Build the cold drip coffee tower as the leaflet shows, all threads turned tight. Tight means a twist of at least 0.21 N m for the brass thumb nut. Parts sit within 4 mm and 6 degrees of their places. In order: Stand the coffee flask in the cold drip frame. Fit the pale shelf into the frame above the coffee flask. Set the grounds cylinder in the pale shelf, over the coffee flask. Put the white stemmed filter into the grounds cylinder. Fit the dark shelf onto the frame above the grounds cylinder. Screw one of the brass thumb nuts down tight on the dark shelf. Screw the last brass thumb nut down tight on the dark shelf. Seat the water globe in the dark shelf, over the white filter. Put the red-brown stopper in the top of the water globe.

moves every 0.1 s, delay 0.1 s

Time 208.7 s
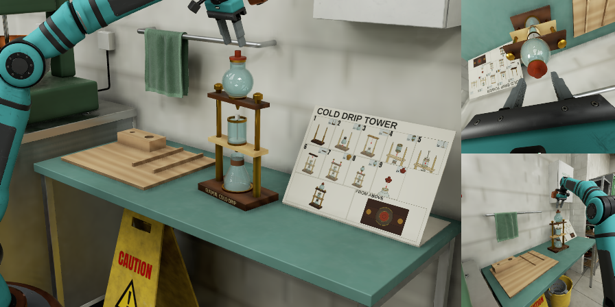C518 R505559672526594522435500576062

R462484471
R472490478
R481494485
R489497492
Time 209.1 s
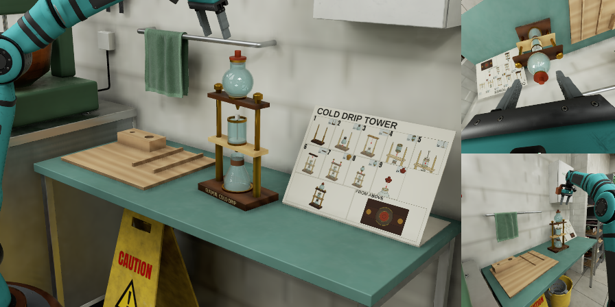C518 R493553662526594523435500576070

hold
hold
hold
hold
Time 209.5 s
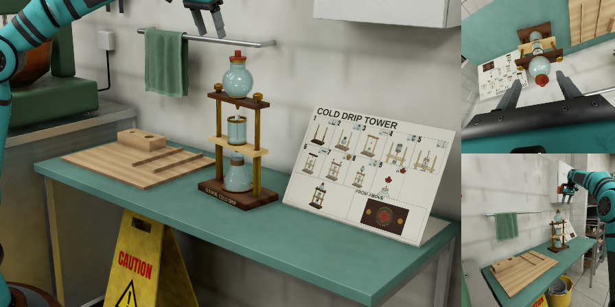C518 R491553660526594522435500576070

R498498500
hold
hold
hold
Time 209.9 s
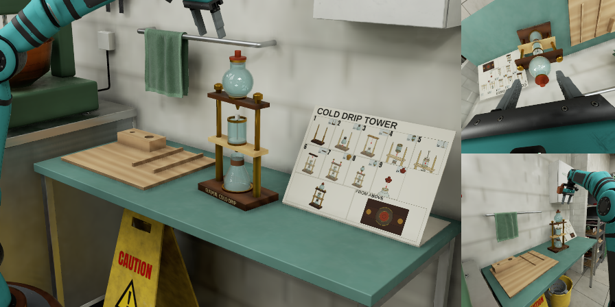C518 R491552660526594522435500576070

hold
hold
hold
hold
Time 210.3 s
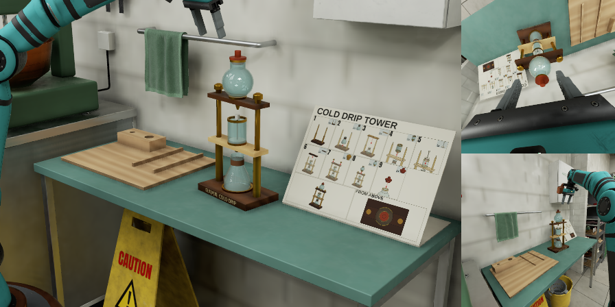C518 R491552660526594522435500576070

done
